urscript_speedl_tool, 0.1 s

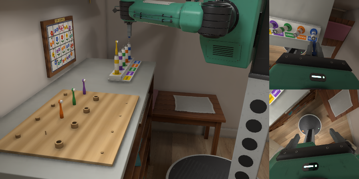R 312 90 1352, 0 100 0, 53 0 85, 110. L -29 237 1514, 0 100 0, 17 0 99, 12. Base. Camera 426, 1 38 93, 100 -2 0

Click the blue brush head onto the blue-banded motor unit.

speedl(in_tool([0.000, 0.000, 0.000, 0.00, 0.00, 0.00]), a=5) # right
rq_move(0) # right
speedl(in_tool([0.001, 0.000, 0.006, 0.00, 0.00, 0.00]), a=5) # left
rq_move(255) # left
set_base([0.000, 0.000, 0.00])
